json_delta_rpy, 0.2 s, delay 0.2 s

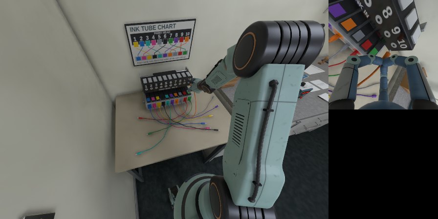R 612 -163 1017, 74 -4 -68, 28 -89 36, 1, tips 0 -9 133, 5 3 130, -8 6 133. Base. Head -14 52. Camera 43 191 1556, 60 -15 -78, -25 -97 0

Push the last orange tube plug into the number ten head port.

{"arm": {"position": {"x": 0.6, "y": -0.2, "z": -0.1}, "grip": 0.00}}
